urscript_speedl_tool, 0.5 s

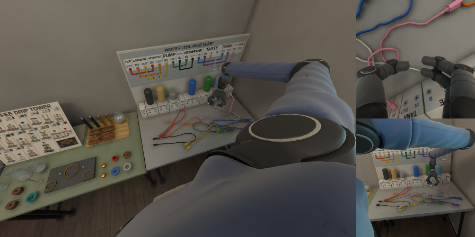R 343 826 802, 0 100 0, -93 0 37, 25, tips 0 -25 157, 15 22 160, -15 22 159. Base. Head -34 52. Camera 904, 0 79 62, 100 0 0

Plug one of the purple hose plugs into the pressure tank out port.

speedl(in_tool([-0.081, -0.026, 0.007, 0.00, 0.00, -1.25]), a=5)
rq_move(214)
set_thumb([0.000, 0.000, 0.004])
set_index([0.000, 0.004, 0.002])
set_middle([0.000, 0.002, 0.002])
set_base([0.000, 0.000, 0.000])
set_head([0.00, 0.00])
